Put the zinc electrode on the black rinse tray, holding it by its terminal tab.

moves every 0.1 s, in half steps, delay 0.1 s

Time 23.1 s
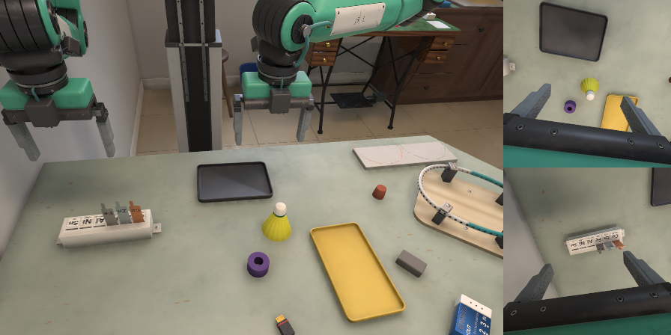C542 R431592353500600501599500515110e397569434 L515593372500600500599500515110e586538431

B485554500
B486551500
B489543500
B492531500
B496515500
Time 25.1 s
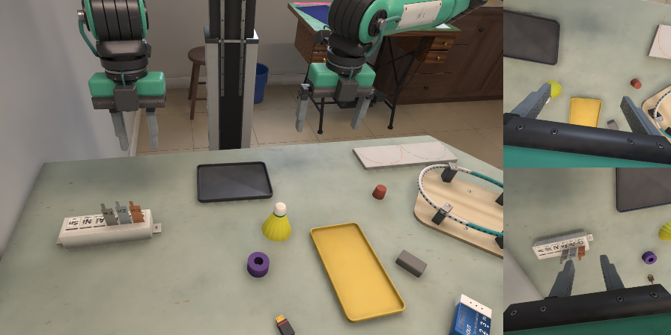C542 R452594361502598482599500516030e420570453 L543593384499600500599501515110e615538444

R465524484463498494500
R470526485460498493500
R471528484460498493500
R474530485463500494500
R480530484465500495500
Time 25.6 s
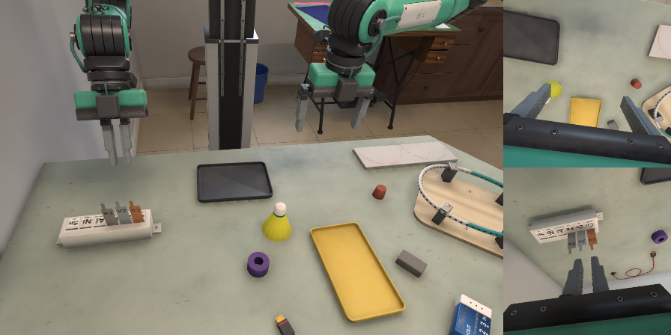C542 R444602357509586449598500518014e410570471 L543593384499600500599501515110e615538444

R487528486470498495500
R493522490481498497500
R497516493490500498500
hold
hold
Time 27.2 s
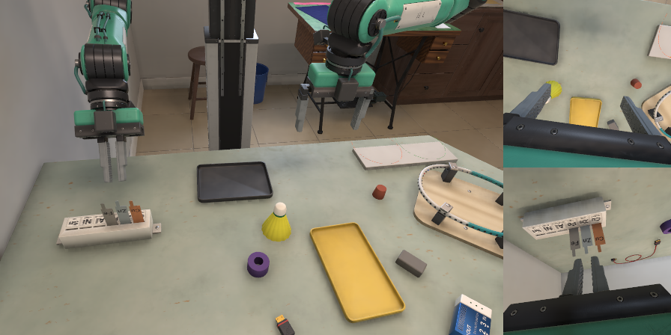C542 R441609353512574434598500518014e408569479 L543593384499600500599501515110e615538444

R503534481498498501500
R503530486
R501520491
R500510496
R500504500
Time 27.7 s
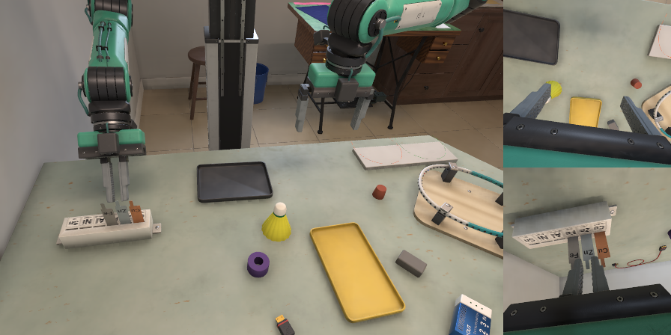C542 R442618348513574434598500519014e410570475 L543593384499600500599501515110e615538444

hold
hold
R500500500500500500486
hold
R501498502
hold
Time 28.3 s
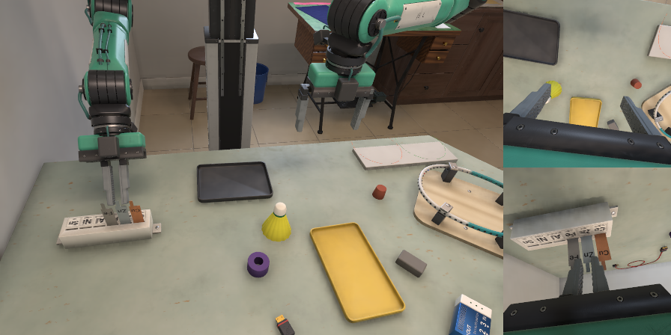C542 R442619348513574434598500519014e410570475 L543593384499600500599501515110e615538444

R499498503
hold
R499496503
R499486503
R499472503
R499450503
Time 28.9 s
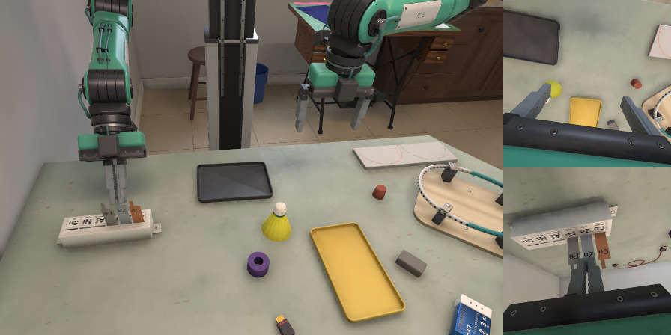C542 R442617348513574434598500519005e410570475 L543593384499600500599501515110e615538444

R499432503503500501500
R498420501512500503500
R500416500524500505500
R500428500530500505500
R501450502530500505500
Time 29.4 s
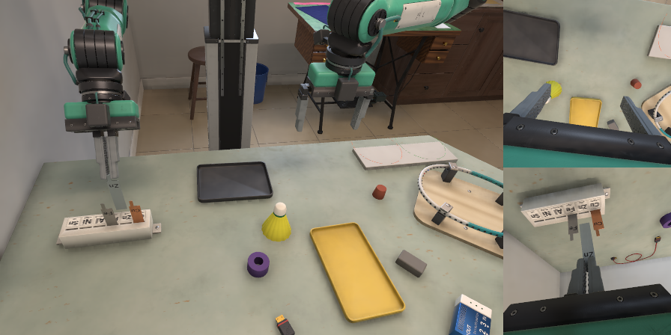C542 R442599348511580441598501519005e408569470 L543593384499600500599501515110e615538444

R501472502519500503500
R501488502507500501500
R499496503
hold
R501498502
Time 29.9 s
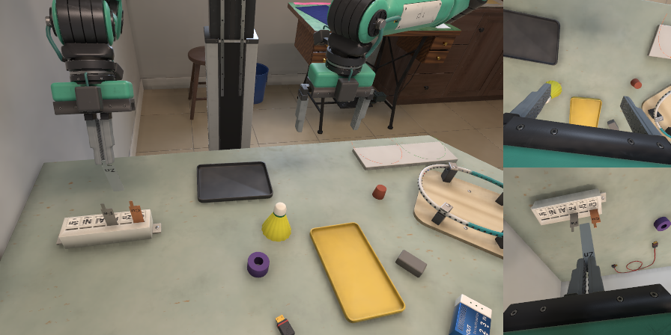C542 R442593348509588453598501519005e408569461 L543593384499600500599501515110e615538444

R511494511504504498500
R522490521509508496500
R533488532516514491500
R541490539521520489500
R543496540525524487500
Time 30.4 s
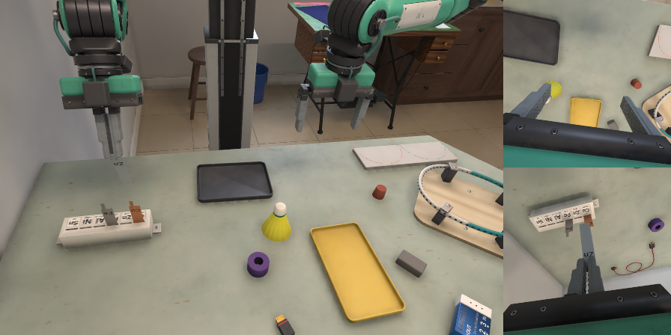C542 R446591352509590458599496513005e412570460 L543593384499600500599501515110e615538444

R543500540527524486500
R541502541527524486500
R541506539525524487500
R541512539524524485500
R541514539524522485500
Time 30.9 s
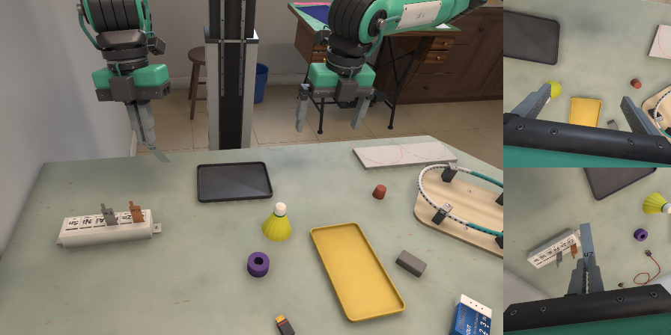C542 R458592363513597478598484488005e427571460 L543593384499600500599501515110e615538444

R540518537525522487500
R539520536527524486500
R537522536527524486500
R536526535525524487500
R534528533525524487500
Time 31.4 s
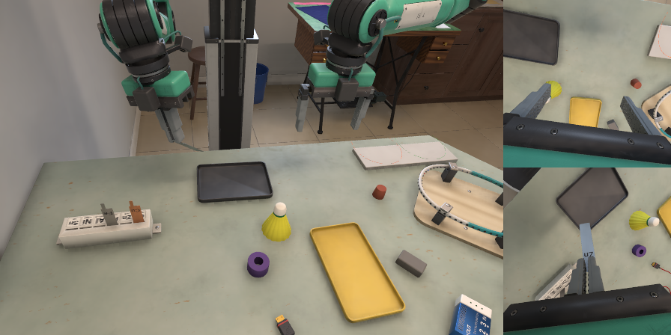C542 R469597373523597498590478462005e442571463 L543593384499600500599501515110e615538444

R534530533524522485500e530496509
R533534532524522485500e502500506
R530536531524524485500e486502504
R527538528526524485500e490502502
R526540526524524485500e492502501
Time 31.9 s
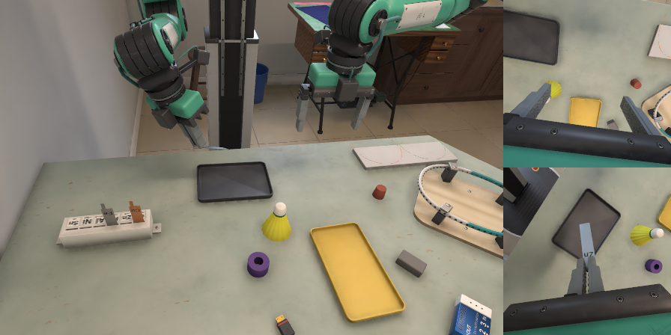C542 R479606381536592513576479438005e446571466 L543593384499600500599501515110e615538444

R525544522525524487500e503500503
R522546521524524485500e503500501
R521546519524524485500e495500498
R516548517525524487500e500500496
R512550512524524485500
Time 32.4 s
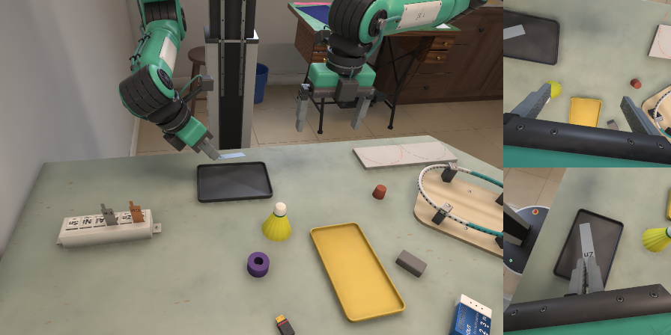C542 R485618387552582525558488419005e446571467 L543593384499600500599501515110e615538444

R510552509522522486500
R506550508519518490500
R503546507513512495500
R502534504506506498500
R499518503
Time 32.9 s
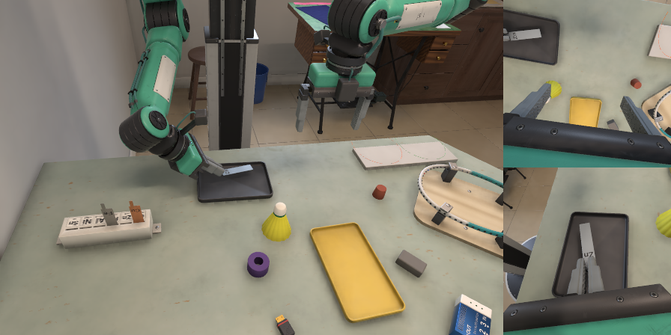C542 R488632389564571529542500409005e448571464 L543593384499600500599501515110e615538444

R498506501
hold
hold
hold
R499500503
R499504503
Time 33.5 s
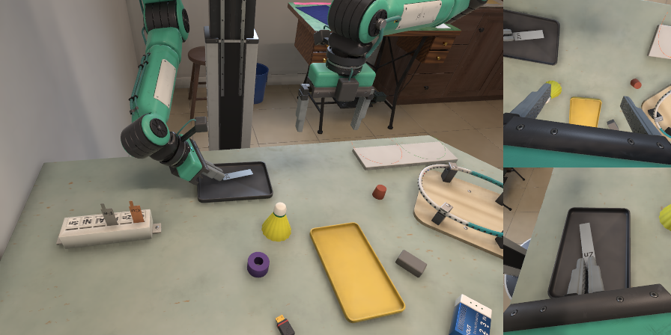C542 R488635389565570529541500409005e448571464 L543593384499600500599501515110e615538444

R499508503
R498508501
R498508501
R498506501
hold
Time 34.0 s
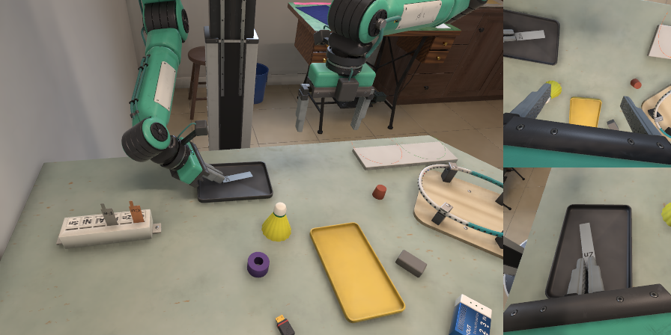C542 R488637389565570529541500409005e448571463 L543593384499600500599501515110e615538444

R499500503
hold
hold
hold
R499500503500500500529
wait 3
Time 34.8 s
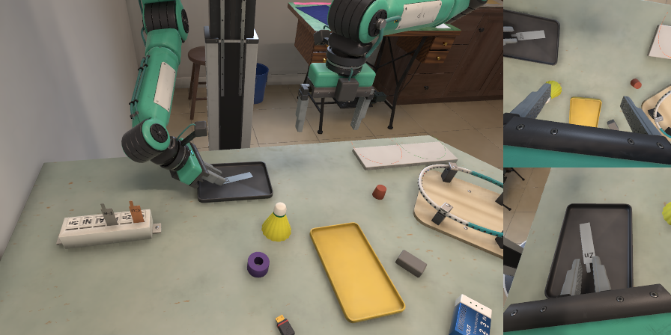C542 R488638389565570529541500409028e448571463 L543593384499600500599501515110e615538444

R498496501
R498484501
R496470500
R488446497
R479426492e480502504
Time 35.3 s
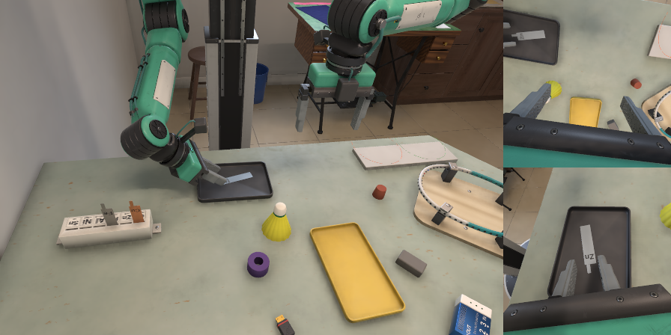C542 R488635389565570529541500409034e448571464 L543593384499600500599501515110e615538444

R469416489e464504498
R462420488e466504491
R464436487e464502487
R472454490e461502486
R485476495e474502489
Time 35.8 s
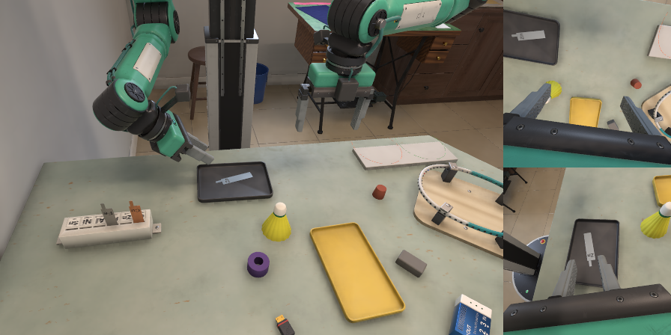C542 R480615386565571529540500409034e441571464 L543593384499600500599501515110e615538444

Re489500494
R499498503
hold
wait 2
R498498501
R496498502
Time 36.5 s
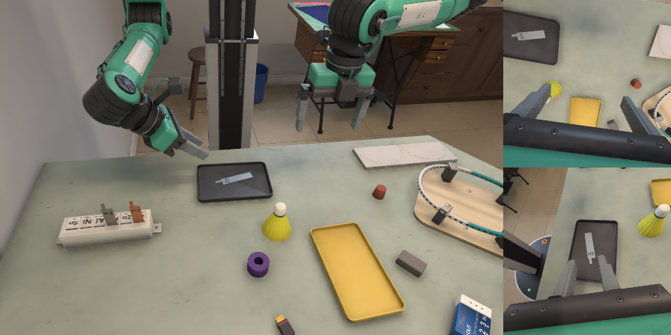C542 R478612385565570529541500409034e437572463 L543593384499600500599501515110e615538444

hold
hold
hold
hold
hold
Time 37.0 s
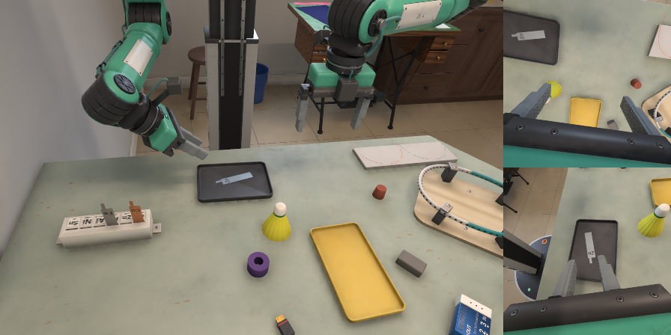C542 R478612385565570529541500409034e437572463 L543593384499600500599501515110e615538444

hold
hold
hold
hold
hold
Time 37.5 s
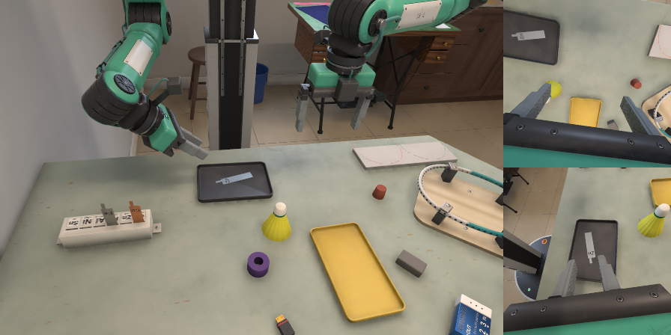C542 R478612385565570529541500409034e437572463 L543593384499600500599501515110e615538444

done
